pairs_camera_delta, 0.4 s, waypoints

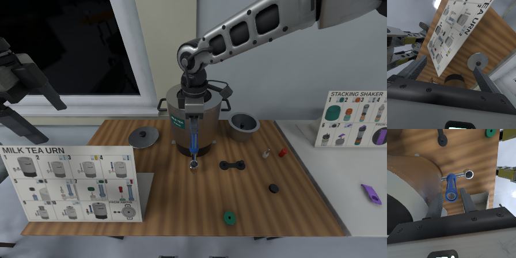R 2 -13 433, 0 71 71, 0 71 -71, 40. L -329 -22 296, 0 71 71, -34 -66 67, 110. Base. Head 0 45. Camera 584, 0 -71 -71

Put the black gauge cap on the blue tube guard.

R: position x=+70 y=-1 z=-45 rotation rx=-0.4 ry=-9.2 rz=-9.2 grip=+12 | L: position x=+0 y=+0 z=+0 | head pan=-0.1 tilt=-0.1
